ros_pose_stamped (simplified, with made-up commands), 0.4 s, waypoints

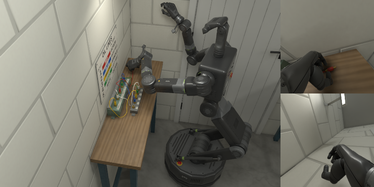R 535 -299 430, 96 -27 -2, 10 30 95, 12, tips 17 28 106, 17 66 108, 6 44 74, -10 40 66, -22 40 60. L 627 -31 21, 15 -36 -92, -89 -45 3, 12, tips 17 -28 106, 18 -66 108, 6 -43 74, -10 -40 66, -22 -39 59. Base. Camera -193 1398 1296, 34 -64 -69, -88 -47 0
right_pose: {position: {x: 0.5346, y: -0.2988, z: 0.4302}, orientation: {x: 0.493, y: 0.516, z: 0.327, w: 0.620}}
right_gripper: {position: 0.0120}
right_thumb: {thumb_x: 0.0173, thumb_y: 0.0279, thumb_z: 0.1060}
right_index: {index_x: 0.0173, index_y: 0.0660, index_z: 0.1078}
right_middle: {middle_x: 0.0063, middle_y: 0.0438, middle_z: 0.0740}
right_ring: {ring_x: -0.0098, ring_y: 0.0403, ring_z: 0.0660}
right_little: {little_x: -0.0216, little_y: 0.0395, little_z: 0.0597}
left_pose: {position: {x: 0.6271, y: -0.0310, z: 0.0210}, orientation: {x: 0.836, y: -0.511, z: 0.162, w: 0.118}}
left_gripper: {position: 0.0116}
left_thumb: {thumb_x: 0.0174, thumb_y: -0.0280, thumb_z: 0.1065}
left_index: {index_x: 0.0175, index_y: -0.0658, index_z: 0.1078}
left_middle: {middle_x: 0.0063, middle_y: -0.0433, middle_z: 0.0739}
left_ring: {ring_x: -0.0098, ring_y: -0.0405, ring_z: 0.0660}
left_little: {little_x: -0.0216, little_y: -0.0388, little_z: 0.0594}
base: {forward: 0.0000, left: 0.0000, turn_left: 0.000}

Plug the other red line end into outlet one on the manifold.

right_pose: {position: {x: 0.5348, y: -0.2993, z: 0.4301}, orientation: {x: 0.492, y: 0.516, z: 0.327, w: 0.621}}
right_gripper: {position: 0.0122}
right_thumb: {thumb_x: 0.0174, thumb_y: 0.0277, thumb_z: 0.1068}
right_index: {index_x: 0.0172, index_y: 0.0659, index_z: 0.1077}
right_middle: {middle_x: 0.0062, middle_y: 0.0439, middle_z: 0.0742}
right_ring: {ring_x: -0.0099, ring_y: 0.0404, ring_z: 0.0653}
right_little: {little_x: -0.0215, little_y: 0.0395, little_z: 0.0598}
left_pose: {position: {x: 0.6290, y: -0.0378, z: -0.0071}, orientation: {x: 0.835, y: -0.513, z: 0.161, w: 0.118}}
left_gripper: {position: 0.0118}
left_thumb: {thumb_x: 0.0168, thumb_y: -0.0274, thumb_z: 0.1063}
left_index: {index_x: 0.0171, index_y: -0.0658, index_z: 0.1077}
left_middle: {middle_x: 0.0063, middle_y: -0.0435, middle_z: 0.0739}
left_ring: {ring_x: -0.0098, ring_y: -0.0407, ring_z: 0.0657}
left_little: {little_x: -0.0214, little_y: -0.0389, little_z: 0.0595}
